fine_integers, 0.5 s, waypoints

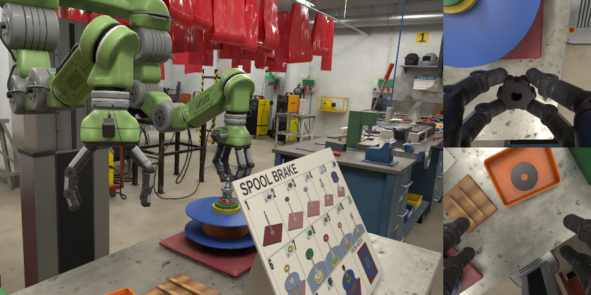R 565 -297 1050, 8 -5 -100, -58 -81 0, 96, tips 18 -56 146, 18 56 147, -18 56 147, -18 -56 146. L 497 143 992, 0 0 -100, -100 4 0, 17, tips 19 16 146, 18 -17 146, -18 -17 146, -18 17 146. Base. Camera 1067 -647 1254, -60 78 -18, 78 62 5
56542,-29701,105030,29628,-9500,1370,9556,1842,-5598,14650,1842,5557,14659,-1842,5580,14663,-1842,-5634,14623,49668,14297,99240,-21747,22588,10,1719,1898,1572,14590,1842,-1747,14584,-1842,-1747,14605,-1842,1669,14616,0,0,0

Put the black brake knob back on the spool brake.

56536,-29698,105038,29641,-9504,1369,9576,1842,-5612,14648,1842,5586,14657,-1842,5624,14600,-1842,-5640,14616,54509,6366,105975,-25558,18189,-46,245,1865,616,14220,1842,-275,14001,-1842,-184,14036,-1842,90,14036,-5,5,-1
